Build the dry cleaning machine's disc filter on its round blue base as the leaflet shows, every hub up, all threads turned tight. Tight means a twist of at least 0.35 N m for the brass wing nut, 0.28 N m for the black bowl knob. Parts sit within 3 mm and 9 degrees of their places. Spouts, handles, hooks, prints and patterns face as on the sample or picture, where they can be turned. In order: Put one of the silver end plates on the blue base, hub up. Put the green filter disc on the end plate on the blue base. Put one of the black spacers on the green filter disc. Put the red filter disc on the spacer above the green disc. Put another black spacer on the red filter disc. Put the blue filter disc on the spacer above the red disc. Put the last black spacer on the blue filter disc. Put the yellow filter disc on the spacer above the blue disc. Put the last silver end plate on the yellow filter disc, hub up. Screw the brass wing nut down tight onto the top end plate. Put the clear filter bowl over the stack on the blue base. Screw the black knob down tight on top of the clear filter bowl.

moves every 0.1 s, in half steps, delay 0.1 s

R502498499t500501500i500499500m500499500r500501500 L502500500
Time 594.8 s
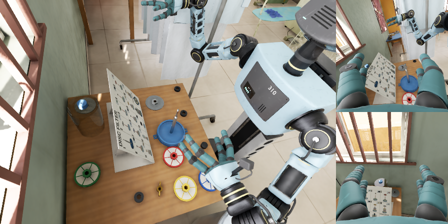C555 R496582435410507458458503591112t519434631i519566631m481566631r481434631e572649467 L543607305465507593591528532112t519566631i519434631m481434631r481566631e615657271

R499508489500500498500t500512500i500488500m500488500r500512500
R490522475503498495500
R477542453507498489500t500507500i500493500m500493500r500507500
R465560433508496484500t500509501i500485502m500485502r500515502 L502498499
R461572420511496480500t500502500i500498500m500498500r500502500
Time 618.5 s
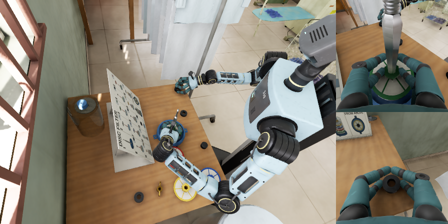C555 R546705447413550498498500600000t519490627i519506625m481525631r481472631e670675453 L536694364528550582594500467020t519518631i519482631m481478632r481522632e585677280

Rm500494500r500510500
R500496500m500493500r500511499 Lt500506500i500494500m500535481r500466481
R500480500m500491499r500511498 Lt500518500i500482500m500524487r500477487
R499458496500498500500m500490498r500512497 L499496496t500529500i500471500m500510494r500490494e501502504
R498432475500492500500m500488497r500512497 L493484478t500532500i500467500m500498500r500503500e499496496
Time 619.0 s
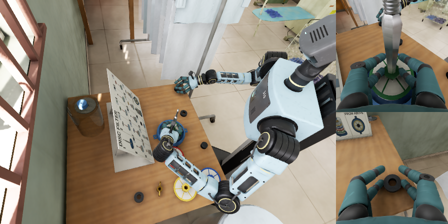C555 R546704447413550498498500600027t519478631i519521631m481528633r481474632e670675453 L536694364528550582594500467031t519524631i519477631m481478632r481521631e585677280

R494418451500482500500m500487497r500512497 L485470453m500492501r500510502e498490483
R490410425500472500500m500486497r500513497 L479458420500496500500i500486499m500486502r500515502
R488410410500466500500m500485496 L477456403500488500500t500504499m500479501r500522501
R487410406500462500500m500484496r500514496 L491466405500476500500m500475500r500524500
R487410404500462500500m500483495 L508482413500464500500m500479499r500520499
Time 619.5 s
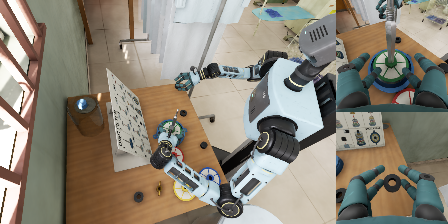C555 R545688436415550487484500599027t519478631i519521631m481527632r481475632e666672459 L533688354526550583595500470094t519556631i519445631m481465632r481535632e586674275

R487408404500460502500m500482495r500515495 L521498427500456500500r500513499e604498458
R488408402498460501500r500516495 L527508437500454500500r500507499
R487410404498460500500m500481494 L528512445500454500500
R485410403500460500500m500480494r500517495 L529514450500456500500
R486408401500460500500m500479493r500518494e387494492 L525512459500462500500
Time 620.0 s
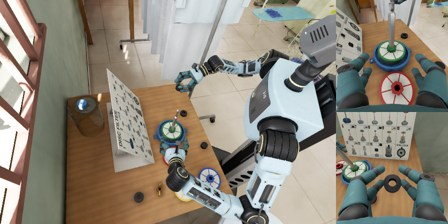C555 R542671417421550466460500592027t519478631i519521631m481527632r481475632e649670465 L535687339503550587600500497096t519556631i519444631m481445632r481555632e607673267

R486408401500460502500m500479493r500519494e383490482 L519510468500472500500
R486408401498460501500m500478493e379484473 L511506480500482500500
R484412401498460500500r500520493
R484424393498460500500m500477492r500521493
R484440384500460500500m500476492
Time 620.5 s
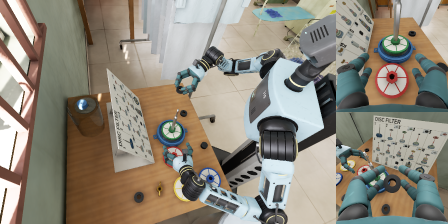C555 R539650394435550443434500575027t519478631i519521631m481526632r481474632e624668461 L538689331482550585598500520096t519556631i519444631m481445631r481555631e622672268

R484468378500460502500r500522492
R484488378500462502500m500475491r500523492e426486436
R487504398498468501500m500474491
R491508421498476500500m500473490r500524492
R495506455
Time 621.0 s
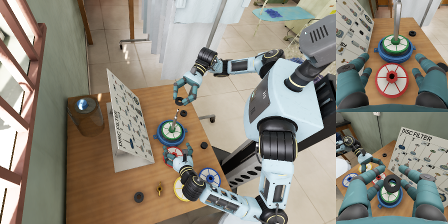C555 R536643368454551427416500553027t519478631i519521631m481526632r481474632e605663450 L538689331482550585598500520096t519556631i519444631m481445631r481555631e623672268

R499502479m500472489r500525491
R501500494500498502500r500526491
Rm500471488
Rm500470488r500527490
Rr500528490
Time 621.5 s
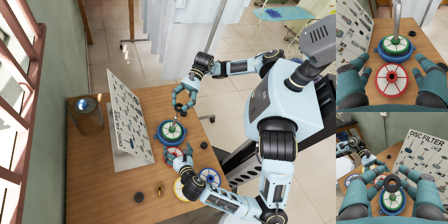C555 R535644362458550424412500548027t519478631i519521631m481526632r481474632e602662446 L539689331482550585598500520096t519556631i519444631m481445631r481555631e622672268

Rm500469487
R503498503r500529489
R503498505m500468487 L503498503
Rr500530488
Rm500467486r500531488
hold
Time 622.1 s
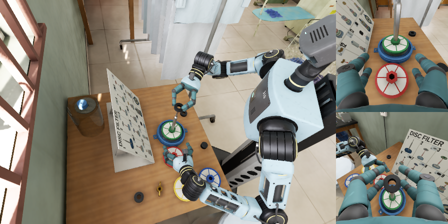C555 R535644363458550424412500548027t519478631i519521631m481526632r481474632e602662447 L539689331482550585598500520096t519556631i519444631m481445631r481555631e622672268

Rm500466485r500532487
Rm500465485
Rr500533486
R504512501m500464484 L502508500t500488500i500512500m500511500r500489500
R505532503r500534486 L501524502
R505562503m500463483r500535485 L501542502t500488500i500511500m500511500r500489500
R505586503e545538501 L501558502t500488500i500511500m500510500r500490500
R503606503r500536484 L502560500t500488500i500511500m500511500r500489500
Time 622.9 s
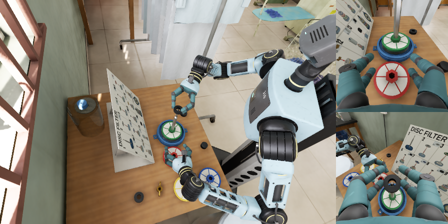C555 R535649363458550424412500548027t519478631i519521631m481525632r481474632e605664447 L538693332482550585598500520074t519545631i519454631m481454632r481546632e623673269

R504612501m500462482 L504552501t500488500i500512500m500511500r500489500
R504614501r500537484 L504534501t500488500i500511500m500511500r500489500
R504616501m500461481r500537483 L504518501t500488500i500512500m500512500r500488500
R504612501r500538483e543530492 Lt500488500i500512500m500512500r500488500
R504606501m500460480 Lt500495500i500512500m500513500r500487500
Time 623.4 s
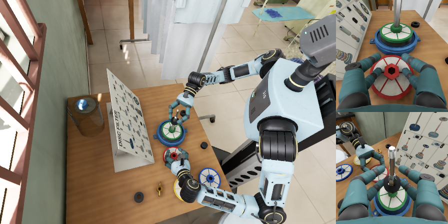C555 R535675363458550424412500548027t519478631i519521631m481525632r481475632e615672448 L539703332482550585598500520038t519525631i519471631m481470632r481530632e624674271

R504588501r500539482 Lt500495500i500506500m500506500r500494500
R504566501 Li500505500m500502499r500493499
R502542500r500539481 Lt500497499i500504499m500506498r500495498
Rr500540481 Lt500493497i500511496m500514495r500487495
Lt500488495i500518492m500523492r500479492
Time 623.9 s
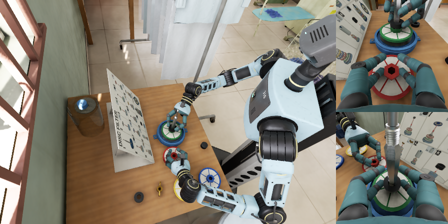C555 R535690363458550424412500548027t519478631i519521631m481525632r481475632e621676446 L539703332482550585598500520022t519519631i519481631m481476632r481523632e624674271

Lt500487494i500521490m500527489r500475489
Rr500540480 Lt500491497i500515493r500475490
Lt500497499i500506498m500524491r500477491
Rt500493500i500507500m500465483r500534483 L500496502t500510505i500486506m500505500r500496500
Rt500481501i500519501m500477490r500523490 L500480502m500506500r500495500
R505496505t500470500i500530500m500490497r500509497 L501458502i500487505m500507500r500494500
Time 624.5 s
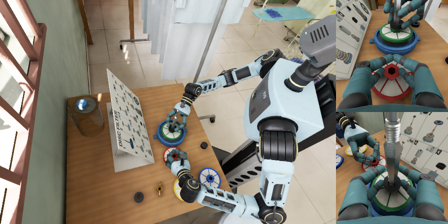C555 R535691363458550424412500548029t519477631i519522631m481525632r481475632e621676446 L539703332482550585598500520000t519510628i519495626m481477631r481522631e624674271

R513486520t500469500i500532500m500502502r500498502 L503430505500504500500m500509499r500492499
R525474539m500508503r500491503 L501408511500508500500m500510498r500491499e471492482
R539460566t500490499m500513503r500485503 L500390516500514500500m500510498r500490499e452492479
R549454583500502500500m500523500r500476500 L501380521500518500500m500511497r500489498
R556470595500508500500m500525498r500475498 L500376523500520500500m500512497r500488497
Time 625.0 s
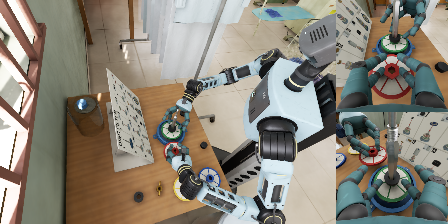C555 R538688368458550424413500548099t519442631i519557631m481532634r481468634e625675451 L538688333486550585599500517019t519518631i519482631m481477633r481523633e620672267

R561494600500514500500m500520497r500480497e593482565 L498374522500520500500m500513496r500487496
R563518603498518500500m500513497e609478559 L498374522502520500500r500486496
R562534598498520500500 L500374523502520500500m500514495r500486495
R551534583500518500500 L500374525502520500500m500515495r500485495
R538528563500516500500 L499378529502520500500m500516495r500484494
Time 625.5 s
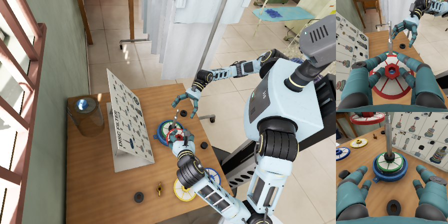C555 R550687390451550429418500557101t519441631i519559631m481558631r481442631e644670465 L538661338498551586600500502020t519518631i519482631m481478632r481523633e601668262

R522516536 L495394550502522500500m500516494r500483494
L493418575502524500500m500517494r500483493
R505502505 L493454599502522500500m500518494r500482493
L493484610502520500500m500519493r500481493
L494502597502516500500r500481493
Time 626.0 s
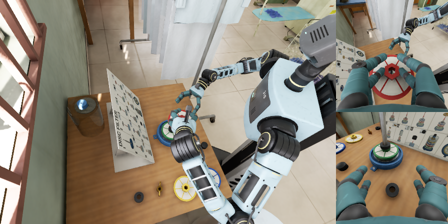C555 R555691398446550432422500563101t519441631i519559631m481559631r481442631e653666469 L537641350513551585599500485020t519518631i519482631m481478632r481522632e577656261

L497506576502512500500m500520493r500480493
L499506545m500521492r500479492
hold
Lm500522492r500478492
Lm500523491r500477491
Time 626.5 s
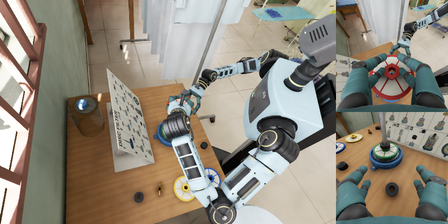C555 R555691398446550432422500563101t519441631i519559631m481559631r481442631e653666469 L536642365520551584597500477020t519518631i519482631m481478632r481522632e567656269

hold
Lm500524490r500476490
Lm500525490r500475490
Lr500474490
R500500498 L502498499m500526489r500474489
Lm500527489r500473489
L500498498
Lm500528488r500472488
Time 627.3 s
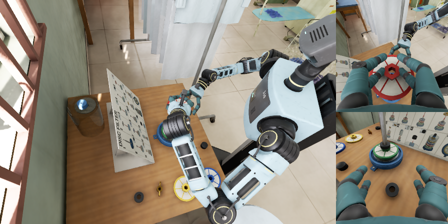C555 R555691398446550432422500563101t519441631i519559631m481559631r481442631e653667469 L536642365519550584597500477020t519518631i519482631m481478632r481522632e567656269

Lr500471488
Lm500529487
Lm500530487r500470487
R502508499t500513500i500488500m500488500r500511500 L504510499m500530486r500469487
R502524499 L504530499m500531486r500469486
R502544499t500512500i500489500m500488500r500511500 L504558499r500468486
R502558500t500512500i500489500m500488500r500511500 L504582499m500532485r500468485
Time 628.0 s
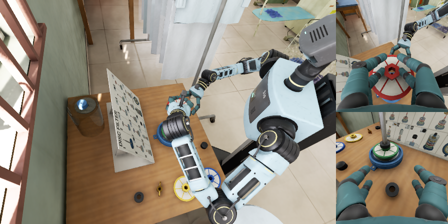C555 R555693398446550432422500563085t519450631i519551631m481552631r481448631e653667469 L536644365519550584597500477020t519518631i519482631m481478632r481522632e568656269

R502560500t500512500i500489500m500488500r500511500 L502590499r500467485e540532496
R502552499t500512500i500489500m500488500r500511500 L502584499m500533484
R502536500t500512500i500489500m500488500r500511500 L502570499m500534484r500466484
Rt500512500i500488500m500488500r500511500 L502560500m500534483r500465484
R502506500t500511500i500488500m500488500r500512500 L502564500m500535483r500465483
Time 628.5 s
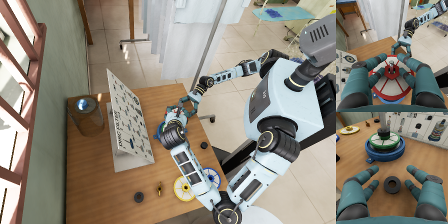C555 R555704398446550432422500563054t519467631i519537631m481536631r481463631e654669466 L536661364520550584597500477020t519518631i519482631m481478632r481522632e575662268

Rt500505500i500488500m500489500r500512500 L504578501m500535482r500464483
Rt500504500i500494500m500495500r500506500 L502588499m500536482r500464482
Rt500501500i500498500m500499500r500502500 L502590499m500537481
Rt500505499i500494498m500492498r500508498 L502580499r500463482
Rt500510497i500486495m500483495r500517495 L502560499m500538480r500463481
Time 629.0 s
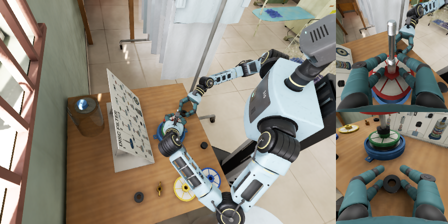C555 R555705398446550432422500563031t519477631i519524631m481527632r481473632e654669466 L536676365520550584597500477020t519518631i519482631m481478632r481521632e581666268

Rt500515495i500478492m500475491r500525491 L504538499r500462481
Rt500511495i500483493 Lm500539479r500462480
Rt500492503i500509503m500496500r500505500 Lr500461480
Rt500488504m500495500r500505500
Rr500506500 Lm500540478r500461479
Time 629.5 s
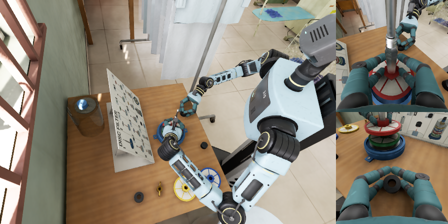C555 R555705398446550432422500563001t519489627i519507625m481525631r481474631e654669466 L536686365519550584597501477020t519518631i519482631m481478632r481521632e583668269

Rm500493499r500508499
R502496499m500492499r500509499 Lt500506500i500494500m500535481r500466482
R500478498r500510498 Lt500518500i500482500m500524487r500478488
R499454496m500491499r500511498 L501498496t500529500i500471500m500511494r500491495
R491424485500498500500m500490498 L497488479t500529500i500470500m500501498r500502499
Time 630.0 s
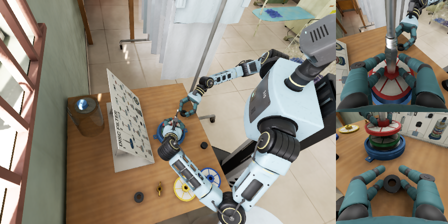C555 R555704398446550432422500563027t519479631i519522631m481526632r481474632e654669466 L536686365519550584597500477031t519524632i519477631m481477632r481521631e583668269

R485404471500496500500m500489497r500512497 L491474456m500496500r500508500
R478388457500494500500m500488497 L484456426498498500500t500509499m500491501r500513501
R474380448500492500500m500487496r500513496e427512488 L478444408498494501500m500485501r500518501
R471378445500490500500m500486496e410512479 L472440406493484502500m500477501r500523501
R469376445500490500500m500485496r500514496 L471440412487474501500m500479500r500520500e524456448
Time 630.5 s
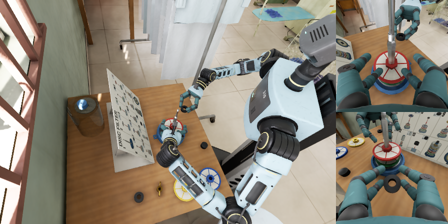C555 R551684392448550431420500560027t519479631i519522631m481526632r481474632e646669467 L534680354518551584598500479088t519553631i519448631m481469631r481532631e584663263

R469376445500490502500r500515495 L472442425483466502500m500484499r500514499
R471376445500490502500m500484495r500516495 L473448435479462501500
R471378445500490502500 L474452442479460501500
R469382443500490500500m500483495r500517495 L475454444480460499500r500502500
R465396435500490500500m500482495 L475454446480460499500
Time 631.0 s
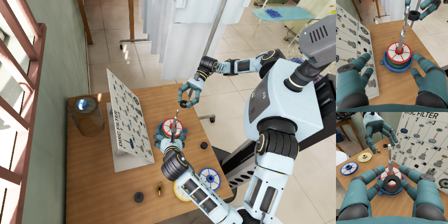C555 R544658380453550427416500554027t519479631i519522631m481526632r481474632e622668461 L527669338498561579600500503089t519553631i519447631m481448631r481552631e590654253

R461420426500492502500r500518494 L475454446480460497500
R463458429500492502500m500481494r500519494 L474456448481460495500
R468488440m500480494e455490451 L476458450481460495500
R480504464r500520494 L479464460484466496500
Rm500479493r500521493 L485472469488476497500
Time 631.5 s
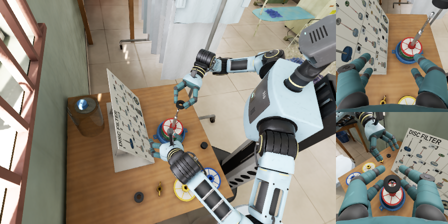C555 R536643365458551425413500549027t519479631i519522631m481526632r481475632e603660451 L520660325478572566595499532089t519553631i519447631m481447631r481553631e592648249

Rm500478493 L494484484492486498500
Rr500522493 L498492493
Rm500477492
Rm500476492r500523492
Rr500524492
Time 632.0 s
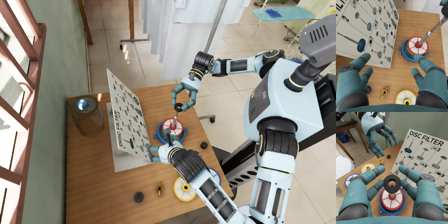C555 R535644363458550424413500549027t519479631i519522631m481526632r481475632e602661448 L518657321472576559590500543089t519553631i519447631m481447631r481553631e591645248

Rm500475491 L504498501
Rr500525491
Rm500474491
R503498503r500526490
Rm500473490
Rm500472490r500527490
Rr500528490
Rm500471489
Rr500529489
Rm500470489
R504512501m500470488r500530488
R504536501m500469488
R506566501r500531488
R504590501m500468487
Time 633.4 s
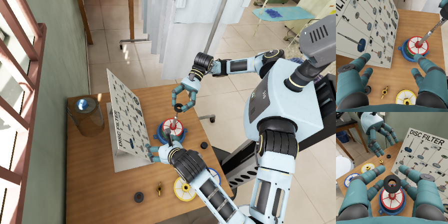C555 R535645363458550424413500549027t519479631i519522631m481525632r481475632e603662449 L518657321472576559590500543089t519553631i519447631m481447631r481553631e591645248

R503608503r500532487
R504616501m500467486e552542497
R503618503r500533486e549538494
R504612501m500466486e543534492
R504594501r500534485e534524494
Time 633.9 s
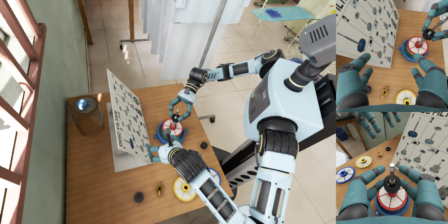C555 R535668363458550424413500549027t519479631i519522631m481525632r481475632e613670449 L518657321472576559590500543089t519553631i519447631m481447631r481553631e591645248

R504570501500500500500m500465485
R503544503r500535485
Rm500464484
Rr500536484
hold
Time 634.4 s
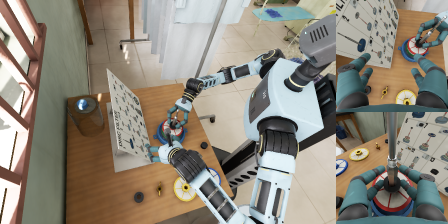C555 R535683363458550424412500548027t519479631i519522631m481525632r481475632e618673449 L518657321472576559590500543089t519553631i519447631m481447631r481553631e591645248

R502500500m500463483r500537483
hold
Rt500493500i500507500m500468485r500532485
R502498500t500481500i500519500m500480491r500520491
R505496503t500470500i500530500m500494498r500506498
R513486520t500475500m500499500r500501500
R525472541m500504501r500495501
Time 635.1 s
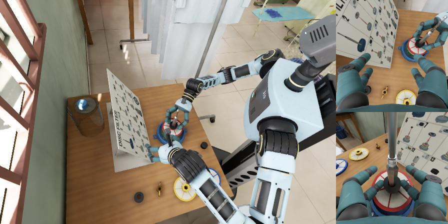C555 R535683363458550424412500548069t519457631i519541632m481526631r481474631e618673449 L518657321472576559590500543089t519553631i519447631m481447631r481553631e591645248

R535456567500502500500m500508501r500490501
R538446584502508499500m500515501r500484501
R522446584505520497500m500521500r500479500
R501452579508532494500m500519499r500481499
R479460565508540492500m500514498e502490515
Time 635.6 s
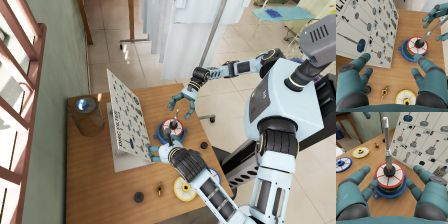C555 R541674378453552428416500555089t519447631i519552631m481543633r481457632e625670459 L518656321472576559590500543089t519553631i519447631m481447631r481553631e591645248

R469468556508542492500e489496501
R465472549508544492500
R463474548508544492500
R463474546508546492500
R463474546509546490500
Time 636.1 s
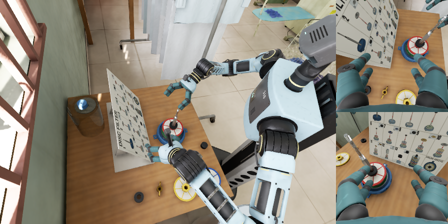C555 R533668390438560449437501578089t519447631i519552631m481553631r481448631e622668460 L518657321472576559590500543089t519553631i519447631m481447631r481553631e591645248

R463474546507546489500
R463476546507544489500
R463476546505544489500
R464476544505544489500
R463476546505544489500
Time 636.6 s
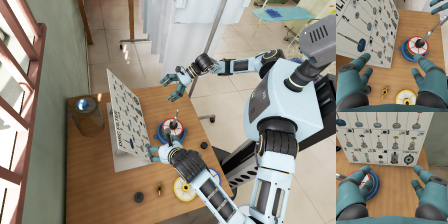C555 R524663400430567475466501594089t519447631i519552631m481553631r481448631e614665457 L518657321472576559590500543089t519553631i519447631m481447631r481553631e591645248

R462476544503544488500
R462476544503544488500e447456489
R464476543501542488500e449448497
R472480538501536490500e458448504
R480484530500528492500e468460502
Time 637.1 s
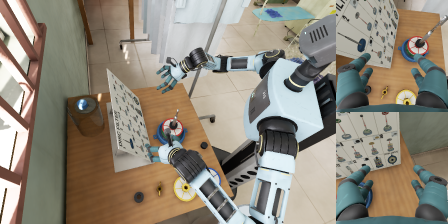C555 R515658410433574498498500600089t519447631i519552631m481553631r481448631e603658454 L518657321472576559590500543089t519553631i519447631m481447631r481553631e591645248

R489490518
hold
hold
hold
hold
B500498506
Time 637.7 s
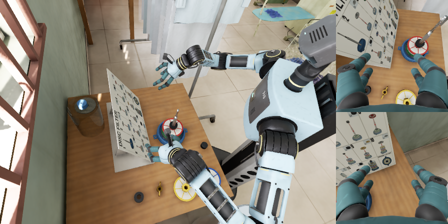C555 R513657413435576505507500600089t519447631i519552631m481553631r481448631e599653454 L518657321472576559590500543089t519553631i519447631m481447631r481553631e591645248

B499495515
B499490527
B499486537
B498483547
B498480556
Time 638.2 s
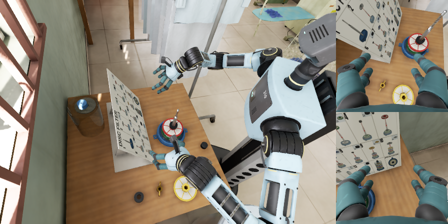C555 R510657405435576499498500600089t519447631i519552631m481553631r481448631e594653454 L524657314467576556586500551089t519553631i519447631m481447631r481553631e600645248

B498477564
B498475570
B498473575
B498472578
B498471580
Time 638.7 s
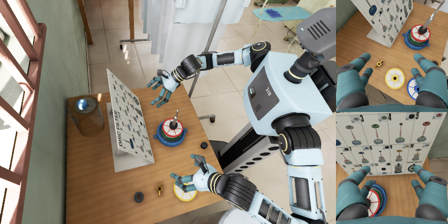C555 R508657382437576482473500596089t519447631i519552631m481553631r481448631e577653450 L543657297454576546571500571089t519553631i519447631m481447631r481553631e633645252

R501498502 B498471580
B498472579
B498473576
B498474571
B498476565
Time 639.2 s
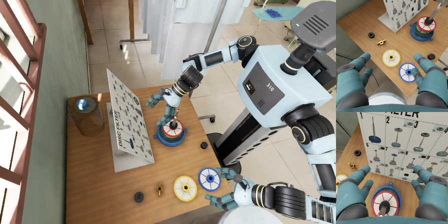C555 R512657355445576465447500585089t519447631i519552631m481553631r481448631e558653441 L571657284442576531547500588089t519553631i519447631m481447631r481553631e669645267

B499479558
B499483549
B499486540
B499490529
B499493519
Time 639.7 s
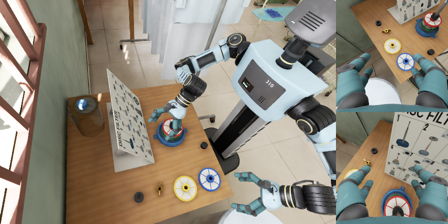C555 R518657340452576455432500573089t519447631i519552631m481553631r481448631e547653431 L589657281438576519530500595089t519553631i519447631m481447631r481553631e691645284

hold
hold
hold
hold
hold
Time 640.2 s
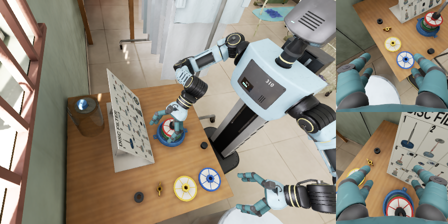C555 R519657338453576454430500571089t519447631i519552631m481553631r481448631e545653430 L591657281437576518528500596089t519553631i519447631m481447631r481553631e694645287

hold
R490506522502500499500e491492520 L496516516501496504500t500503500i500497500m500497500r500503500
R478514544505500495500e485486544 L490536531503490511500
R461524573508500492500e485490568 L483562549504484517500i500497500
R452532593509500488500 L479578565504480524500
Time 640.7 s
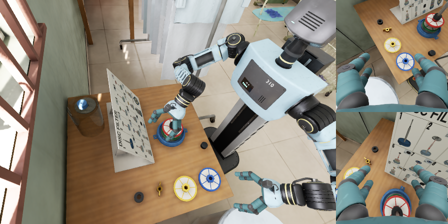C555 R517658342454577456430500572089t519447631i519552631m481553631r481448631e544652433 L590660283434573517524500597094t519555631i519445631m481445631r481555631e695648289

R444536605512500486500 L477590573505476528500
R441538609512500486500 L476594577505476528500
R441538611512500486500 L477594575505476528500
R441540609511500488500 L475590572503476528500
R441538609513502489500 L480574561500480523500
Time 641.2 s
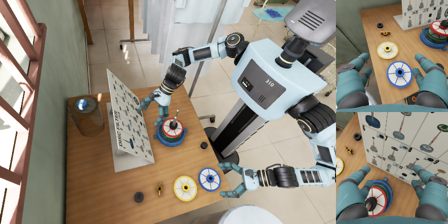C555 R505666364462584462430501571089t519447631i519552631m481553631r481448631e543651451 L584680298419559506507500600095t519556631i519444631m481445631r481556631e702662307

R445536604513502489500e510494558 L486554548499486518500
R453530587511500490500 L493532529499492510500
R465522565508500492500
R480512536
hold
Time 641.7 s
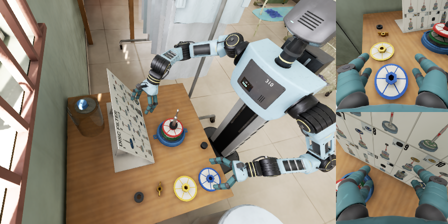C555 R494673383469590469430500571089t519447631i519552631m481553631r481448631e545649463 L581689305413550499499500600095t519556631i519444631m481445631r481556631e704669322

hold
hold
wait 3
R502500499
hold
hold
